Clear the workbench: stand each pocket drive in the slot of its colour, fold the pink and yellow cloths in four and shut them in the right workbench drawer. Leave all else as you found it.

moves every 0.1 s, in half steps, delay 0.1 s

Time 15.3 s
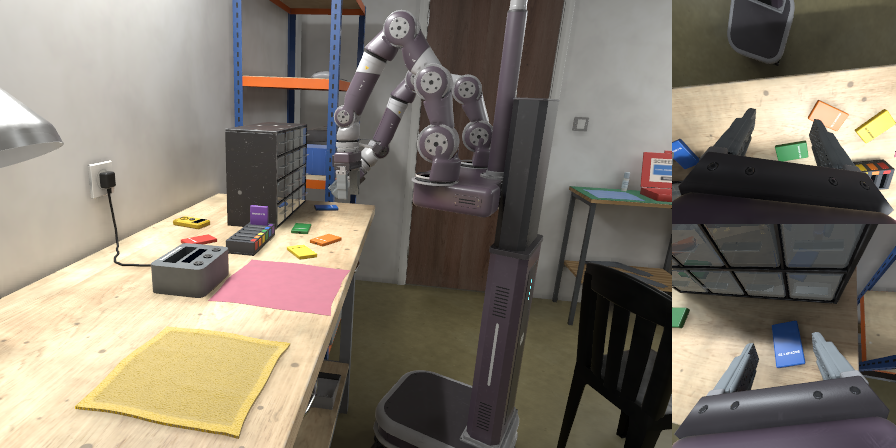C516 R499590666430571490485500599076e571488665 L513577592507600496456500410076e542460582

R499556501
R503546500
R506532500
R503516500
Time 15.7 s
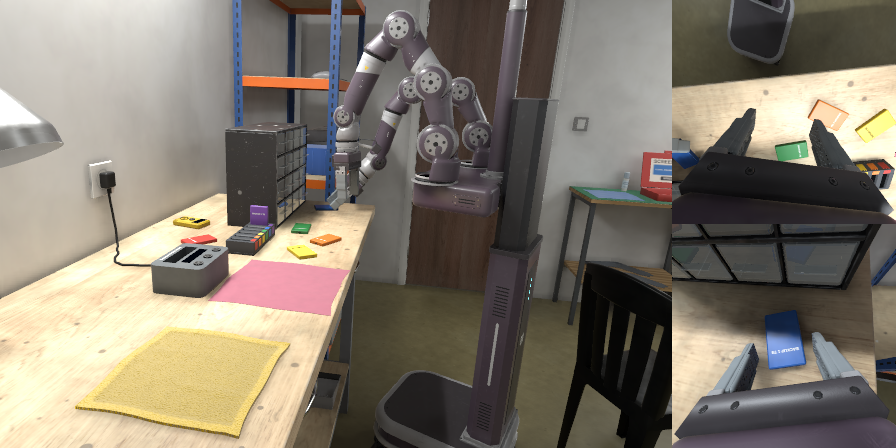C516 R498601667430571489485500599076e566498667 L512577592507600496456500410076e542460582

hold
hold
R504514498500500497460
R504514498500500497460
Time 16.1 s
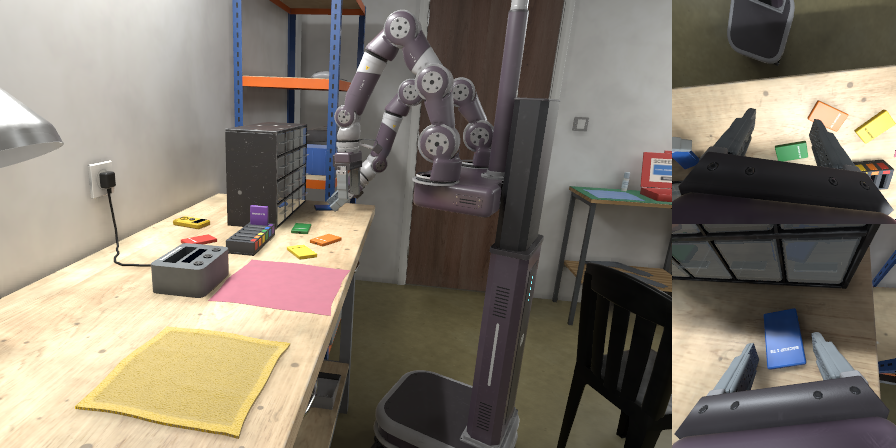C516 R498602667429570489485500599076e565499667 L513577591507600496456500410076e542460582

R503514500500500497460
R500514500500500497460
R500510500500500497490
R501492501503498494490
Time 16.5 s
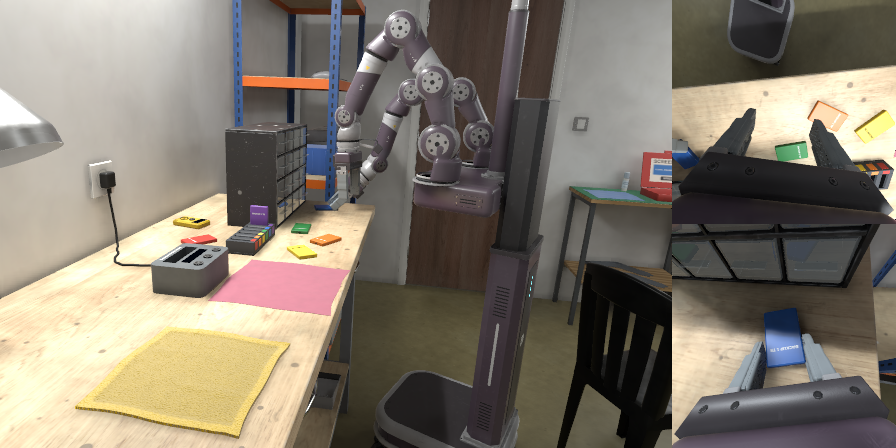C516 R498602667429570489485500599051e566499667 L513577591507600496456500410076e542460582

R504468504507494493490
R513438515524488492500
R528422526539482490500
R546428532546480483500
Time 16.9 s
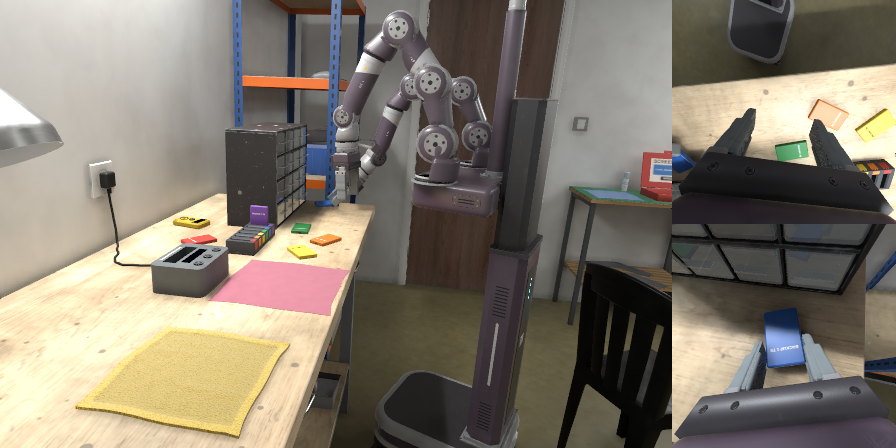C516 R499596668433574492480493598051e569492666 L512577592508600496456500410076e542460582

R558440537547482473500
R564454537542484463500
R564460534537486458500
R556470528528488455500e490448493 Le501500499
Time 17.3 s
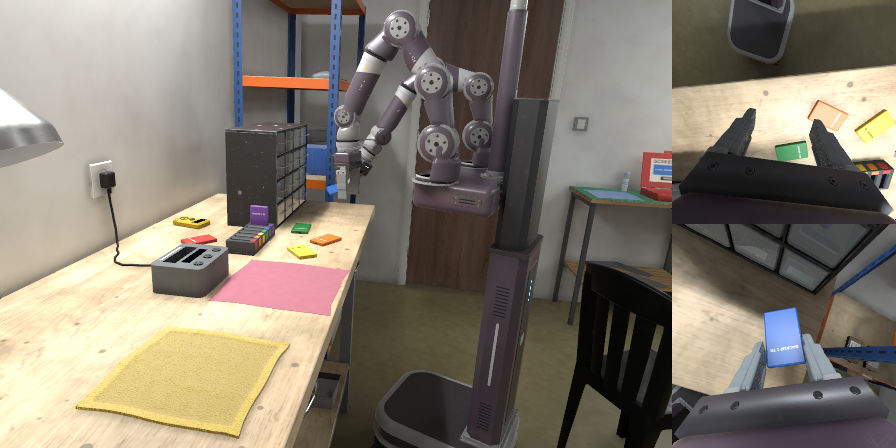C516 R510583675447584509463467587051e581479661 L513577592507600496456500410076e542460582

R546480521522488455500e473460497 Le503500497
R533492512514488461500
R523498505509490473500
R513500504505494486500
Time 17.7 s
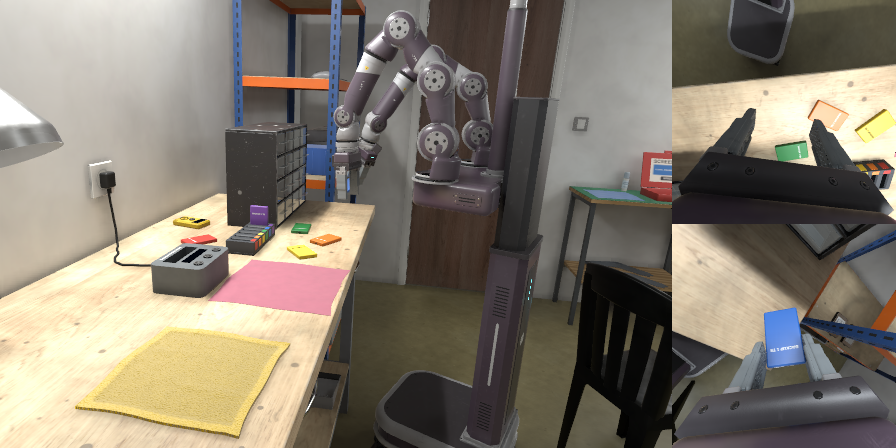C516 R520579680474594521445468577051e578472660 L512577592508600496456500410076e542460582

hold
R503498500
hold
hold
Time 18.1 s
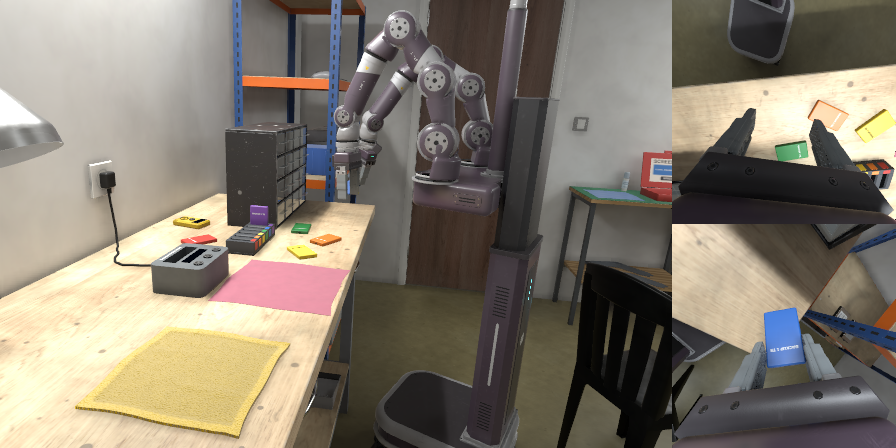C516 R521579680479595522441470575051e577472660 L513577592507600496456500410076e543460582

B499504501
B498512502
B497520503
B495528505
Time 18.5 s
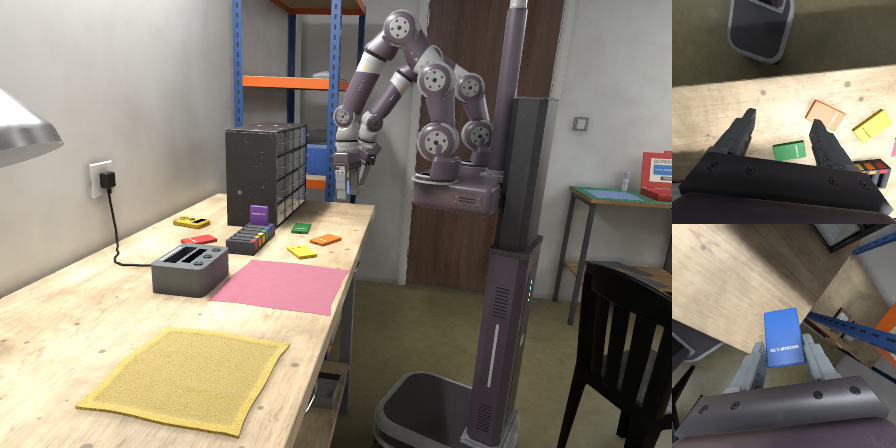C516 R520579678479595522441470575051e576472658 L512577589507600496457499410076e542460580

B493536506
B492544507
B491550508
B490555509
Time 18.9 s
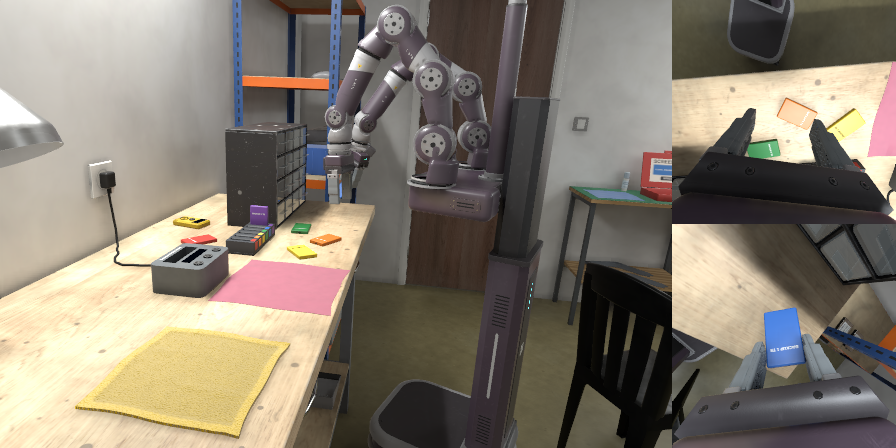C516 R512579660478595522439470574051e570472643 L505577571507600496459499409076e536460565

B489560510
B488564511
B487567512
B487569512
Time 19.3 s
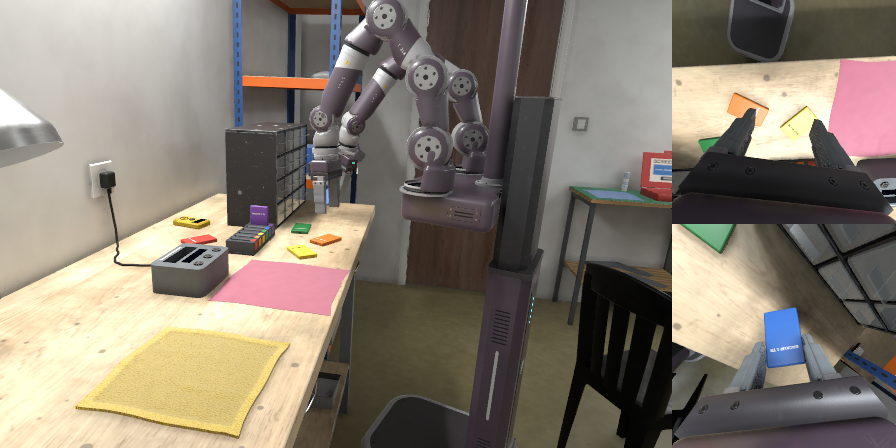C516 R500579632478595521437470572051e558472618 L496577543508600496461500408076e528460539

B487570511
B487570511
B488568512
B488566512
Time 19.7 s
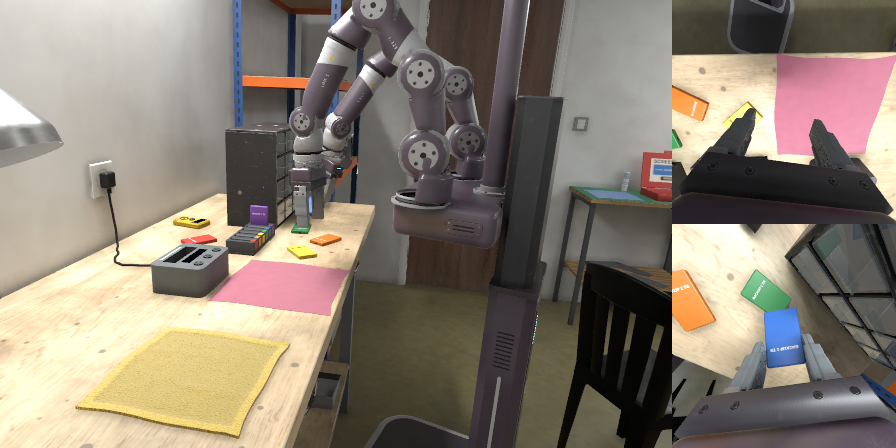C516 R487579599477595520435470569051e546472588 L487577510508600497465500406076e518460508

L503498503 B488564511
B489560510
B490555509
B491549508
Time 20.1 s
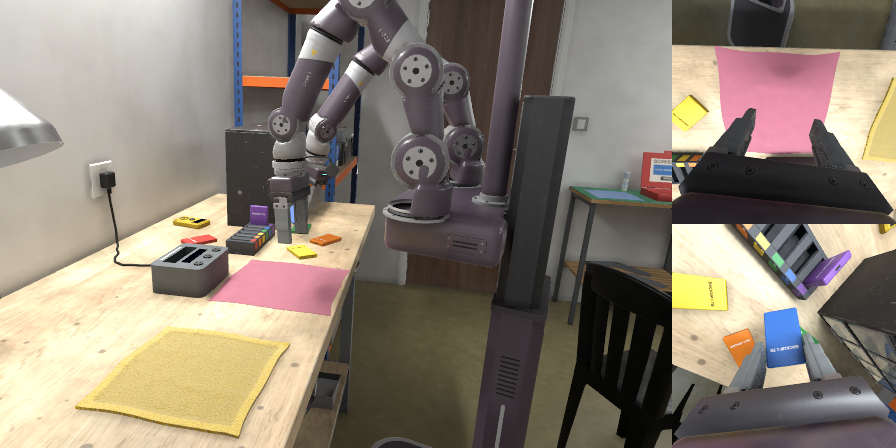C516 R477579570477595520433469567051e536472560 L479577481508600497468500405076e511460479

B492542507
L504498504500500500500 B494535506
B495527505
L503498503 B496520503
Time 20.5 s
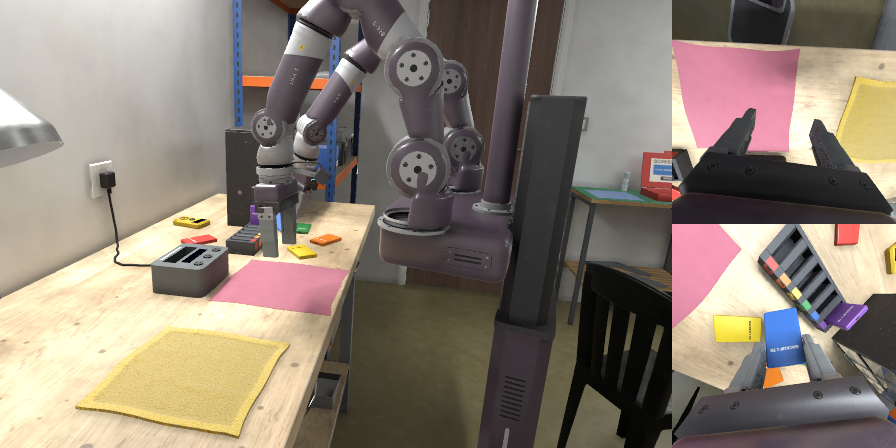C516 R470579551476595519431469566051e530472541 L475577462508600498470500405076e506460459

B498511502
hold
hold
hold
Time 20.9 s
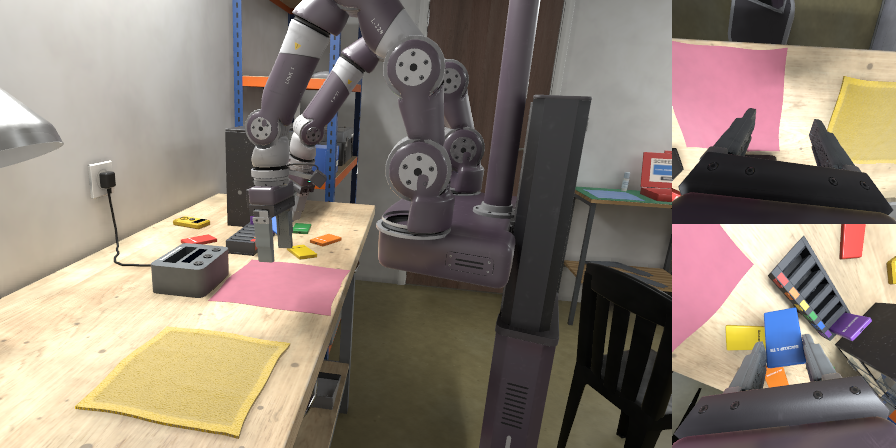C516 R469579547476595519431469565051e528472535 L474577458508600498470500405076e505460453

hold
hold
hold
hold
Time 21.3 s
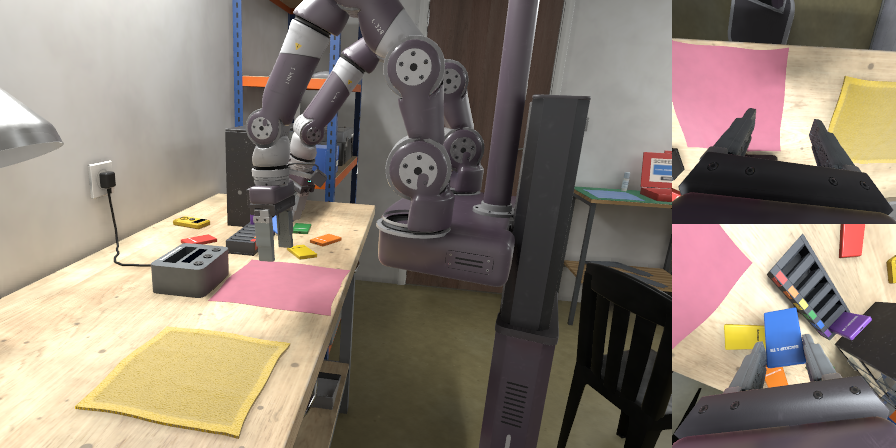C516 R469579547476595519431470566051e528472535 L474577458508600497470500405076e505460453

hold
R493486510510494493500
R482472522522486482500
R463466537533480473500
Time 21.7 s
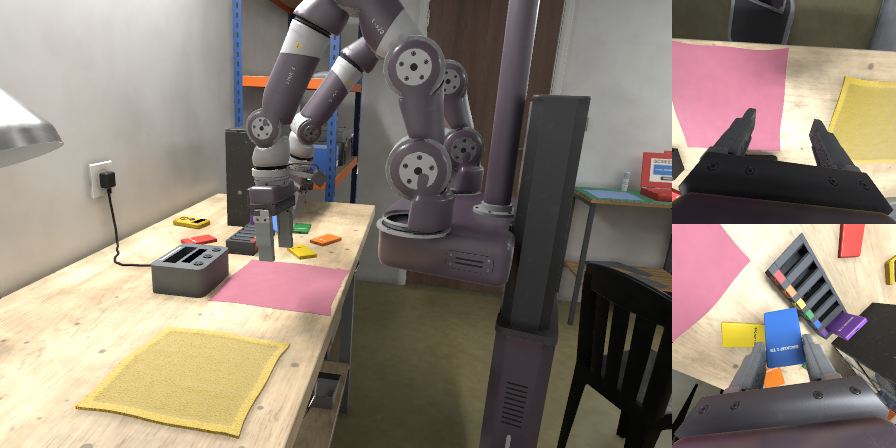C516 R468577549479595523428469562051e527472535 L474577458508600497470500405076e505460453

R447466549541478470500
R438474555546476471500
R438486555547474473500
R445502550546474471500
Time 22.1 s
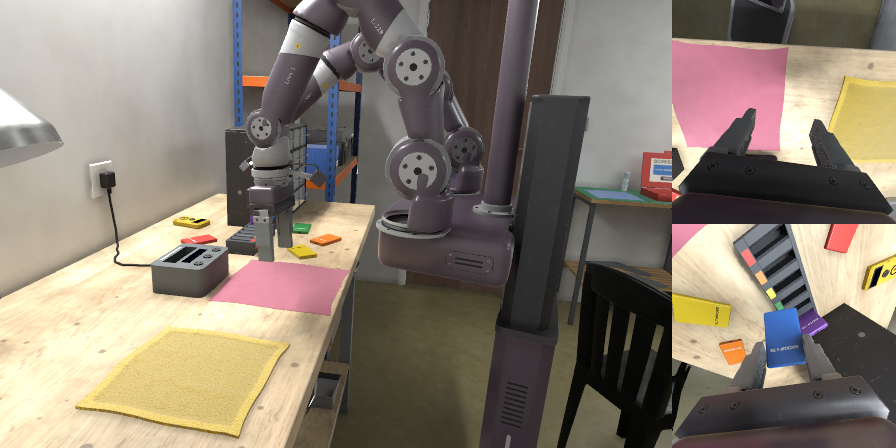C516 R456572559493588548412472539051e517479533 L474577458508600497470500405076e505460453

R454512544541476473500
R469520534533482479500
R484522523525486485500
R496514513512492492500
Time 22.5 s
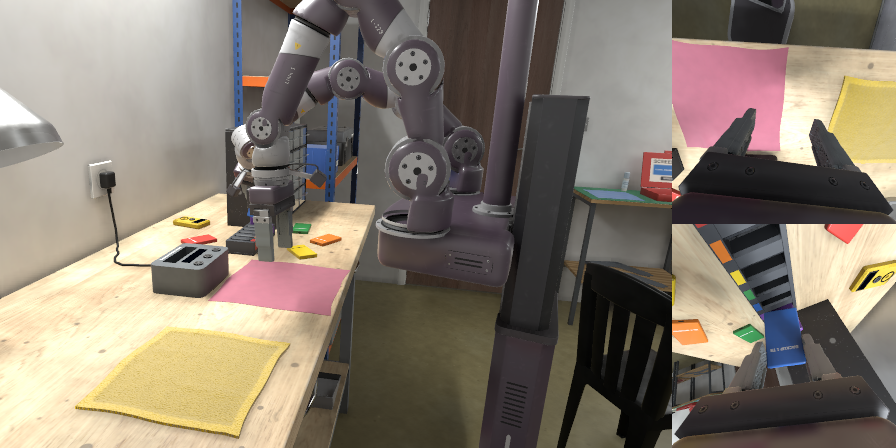C516 R447575567500572569404481519051e506494530 L474577458508600497470500405076e505460453

hold
hold
hold
R500506497
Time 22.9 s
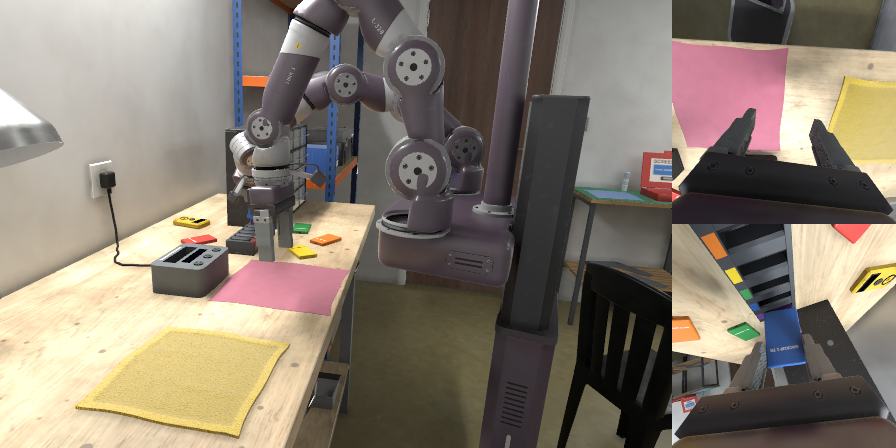C516 R447576568500570571403483516051e504497530 L474577458508600497470500405076e505460453

R495512493503498500500
R497514494
R501514499500500500500
R506516500
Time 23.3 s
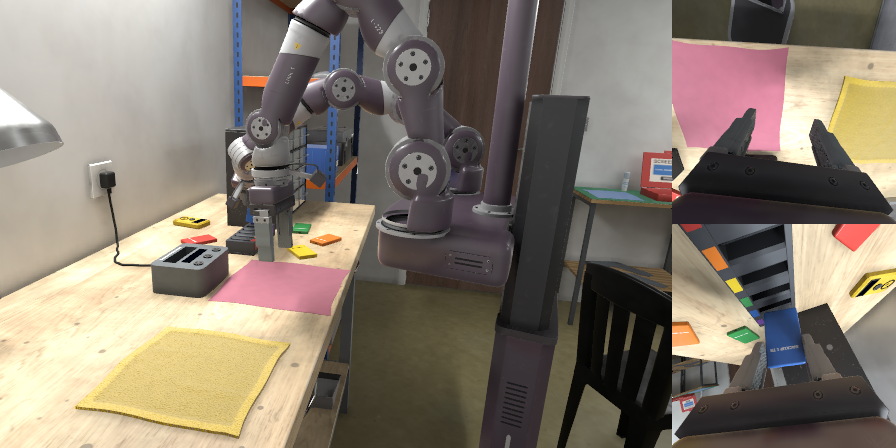C516 R446579567499569572403483516051e503500529 L474577458508600497470500405076e505460453

R506512500
R508510500500500497500
R510508501500500494500
R504506501498500487500
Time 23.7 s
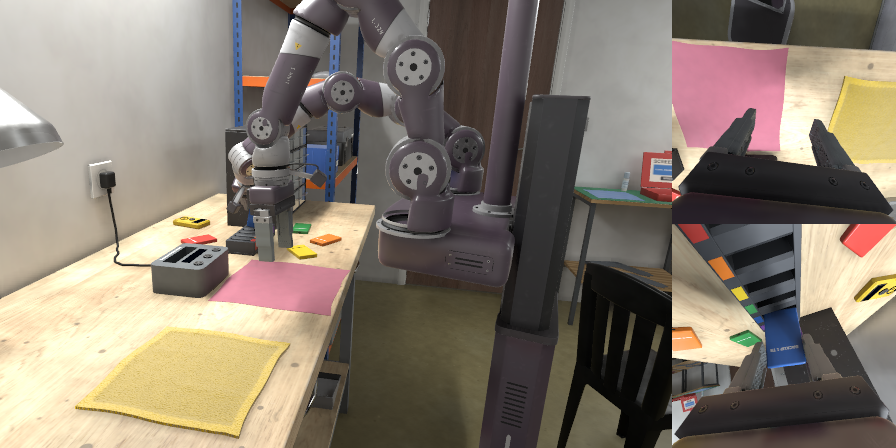C516 R447582566501570572403484516051e502502529 L474577458508600497470500405076e505460453

R499508501498500482500
R497512503496500480500
R497514503496500480500
R500518503
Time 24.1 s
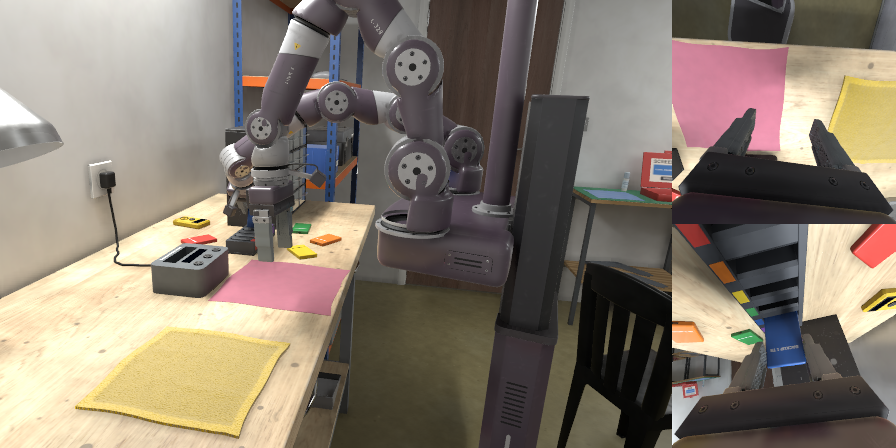C516 R445584567509570570401497516051e500507529 L474577458508600497470500405076e505460453

R503524503
R503520503
R503512503
R503504503
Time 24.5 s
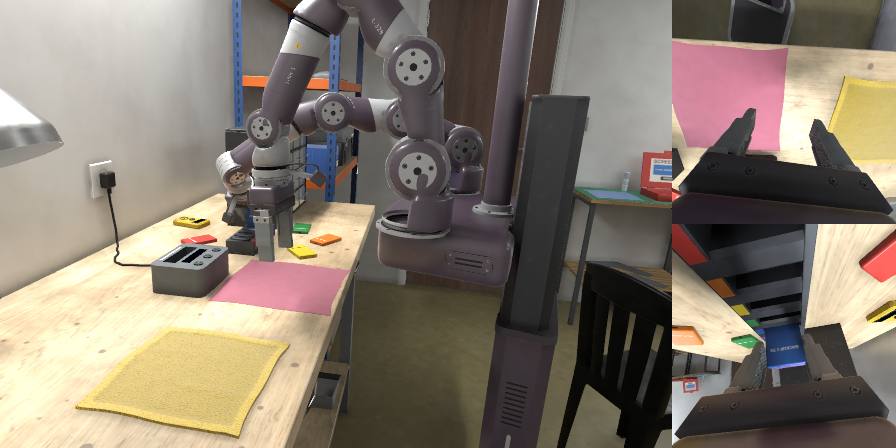C516 R445588567511570570401500516051e498513529 L474577458508600498470500405076e505460453

R503504503
hold
hold
R503504503500500500525
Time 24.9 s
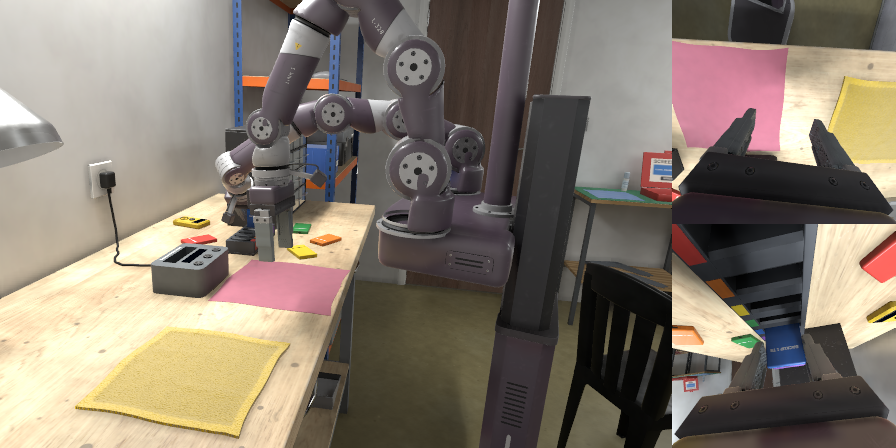C516 R445588567512570570401500516051e498514529 L474577458508600498470500405076e505460453

hold
hold
R503498500
R503490494
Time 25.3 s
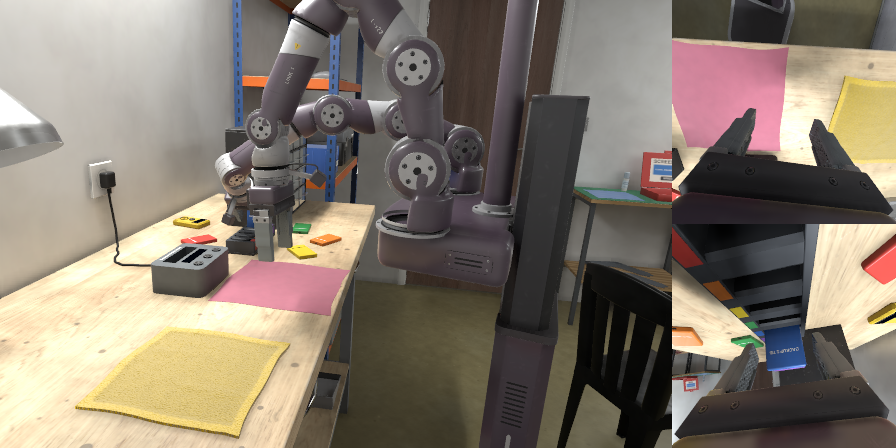C516 R445589567512570570401500516076e497514530 L474577458508600497470500405076e505460453

R501476490
R499460486500498503500
R498446485502496507500
R501440490505490513500 L506498508503492497500
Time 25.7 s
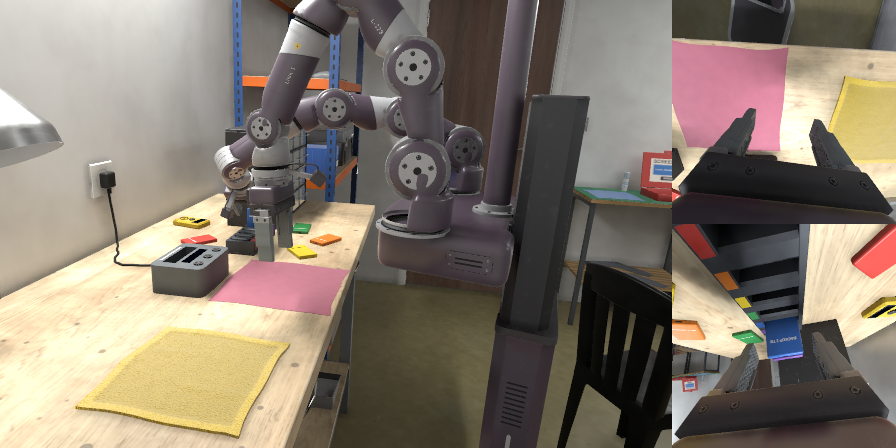C516 R444583565510570571401499515076e498511528 L474577458508600497470500405076e505460453

R506444500508482521500 L509496519505478491500
R516454506508478527500 L517492543509464487500
R526464510507476528500 L523492576514452483500
R539476511504476525500 L526492601515446478500
